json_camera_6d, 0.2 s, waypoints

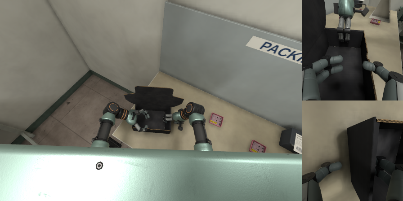R 124 139 841, -41 39 83, -91 -26 -33, 49, tips 0 -32 130, 12 34 131, -12 34 131. L -17 132 781, 82 34 47, -8 87 -49, 42, tips 0 30 129, 12 -29 130, -12 -29 131. Base. Head 2 62. Camera 1629, 0 -47 -88
{"right": {"position": [0.124, 0.139, 0.841], "rotation": [-0.089, 0.883, -0.461, -0.908, -0.262, -0.327], "gripper": 0.049, "thumb": [0.000, -0.032, 0.130], "index": [0.012, 0.034, 0.131], "middle": [-0.012, 0.034, 0.131]}, "left": {"position": [-0.017, 0.132, 0.781], "rotation": [0.571, -0.359, -0.738, -0.081, 0.870, -0.486], "gripper": 0.042, "thumb": [0.000, 0.030, 0.129], "index": [0.012, -0.029, 0.130], "middle": [-0.012, -0.029, 0.131]}, "base": [0.000, 0.000, 0.000], "head": [0.032, 1.084]}

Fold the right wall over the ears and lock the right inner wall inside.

{"right": {"position": [0.120, 0.140, 0.843], "rotation": [-0.089, 0.880, -0.466, -0.917, -0.256, -0.307], "gripper": 0.044, "thumb": [0.000, -0.026, 0.130], "index": [0.012, 0.033, 0.131], "middle": [-0.012, 0.033, 0.131]}, "left": {"position": [-0.018, 0.137, 0.787], "rotation": [0.572, -0.333, -0.749, -0.086, 0.884, -0.459], "gripper": 0.042, "thumb": [0.000, 0.031, 0.131], "index": [0.012, -0.029, 0.130], "middle": [-0.012, -0.030, 0.130]}, "base": [0.000, 0.000, 0.000], "head": [0.032, 1.083]}
